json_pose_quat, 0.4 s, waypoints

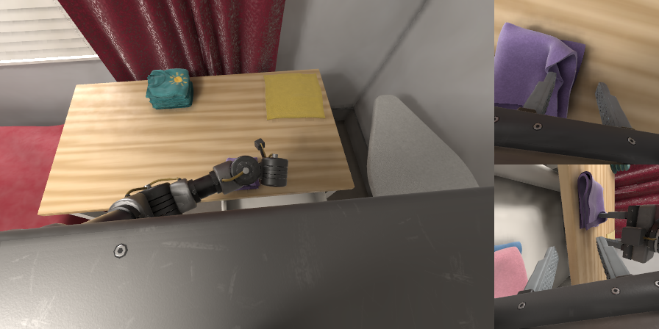R 213 -84 906, 88 22 -41, 39 13 91, 53. L 403 -78 897, 42 9 -90, 2 -100 -9, 56. Base. Camera 109 -6 1616, 40 -4 -91, -9 -100 0
{"right": {"position": [0.213, -0.084, 0.906], "rotation": [0.341, 0.504, 0.671, 0.423], "gripper": 0.053}, "left": {"position": [0.403, -0.078, 0.897], "rotation": [0.044, -0.975, 0.000, -0.216], "gripper": 0.056}, "base": [0.000, 0.000, 0.000]}

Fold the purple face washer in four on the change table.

{"right": {"position": [0.213, -0.083, 0.906]}, "left": {"position": [0.403, -0.077, 0.906], "rotation": [0.045, -0.975, 0.000, -0.217]}}
